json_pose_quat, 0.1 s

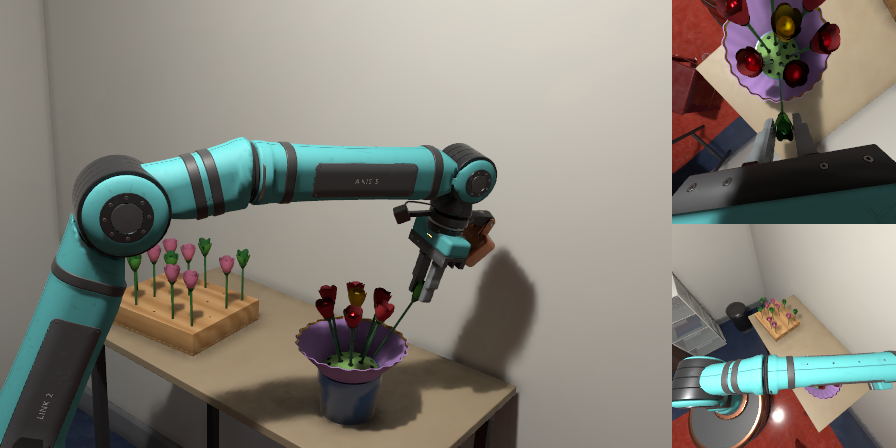R 596 -493 232, -5 22 -97, 67 74 13, 25. Base. Camera -539 -761 735, 88 34 -32, 38 -93 6
{"arm": {"position": [0.596, -0.493, 0.232], "rotation": [0.064, -0.352, -0.929, -0.094], "gripper": 0.025}, "base": [0.000, 0.000, 0.000]}

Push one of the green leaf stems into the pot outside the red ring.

{"arm": {"position": [0.588, -0.483, 0.210], "gripper": 0.023}}
